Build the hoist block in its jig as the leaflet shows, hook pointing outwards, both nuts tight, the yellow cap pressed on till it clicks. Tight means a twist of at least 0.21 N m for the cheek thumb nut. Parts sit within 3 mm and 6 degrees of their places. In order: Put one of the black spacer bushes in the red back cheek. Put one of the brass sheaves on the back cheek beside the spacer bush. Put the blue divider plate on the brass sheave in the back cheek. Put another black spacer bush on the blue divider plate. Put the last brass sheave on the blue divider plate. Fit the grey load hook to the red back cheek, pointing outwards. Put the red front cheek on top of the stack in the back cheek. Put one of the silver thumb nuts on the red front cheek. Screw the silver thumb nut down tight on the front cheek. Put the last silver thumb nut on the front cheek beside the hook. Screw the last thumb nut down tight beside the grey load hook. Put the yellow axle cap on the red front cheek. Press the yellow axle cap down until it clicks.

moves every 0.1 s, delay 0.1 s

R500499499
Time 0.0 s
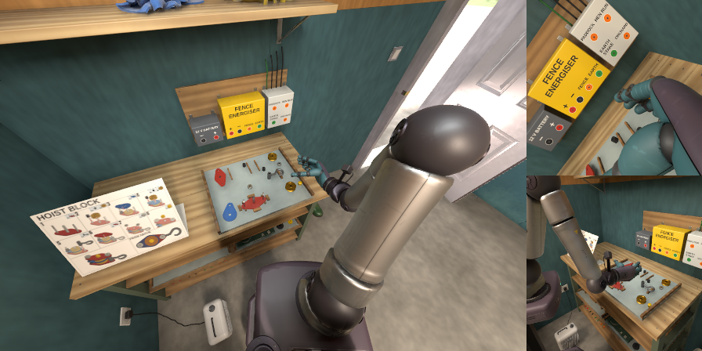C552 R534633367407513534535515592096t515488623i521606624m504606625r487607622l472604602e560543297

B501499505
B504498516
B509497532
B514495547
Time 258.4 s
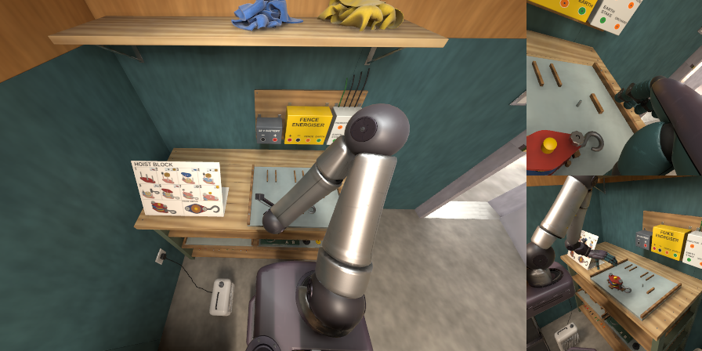C552 R533667343517594530566467567096t515488623i521606624m504606626r488606621l472603603e550552313

Rl500501500
hold
hold
hold
hold
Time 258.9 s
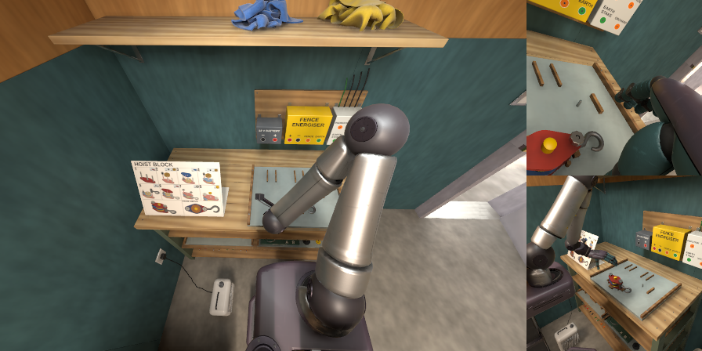C552 R533667343517594530566467567096t515488623i521606624m504606626r488607621l472605602e550552313

hold
hold
hold
hold
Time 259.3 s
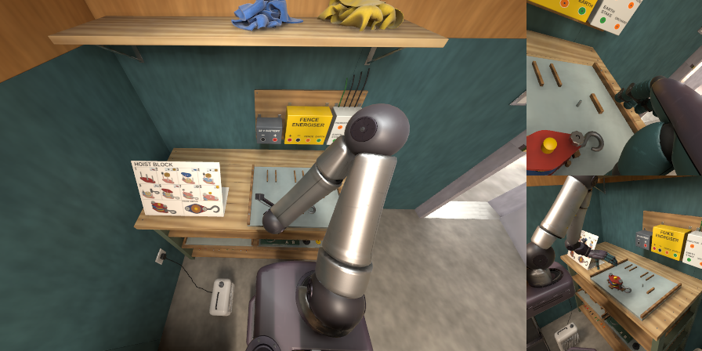C552 R533667343517594530566467567096t515488623i521606624m504606626r488607621l472605602e550552313

done
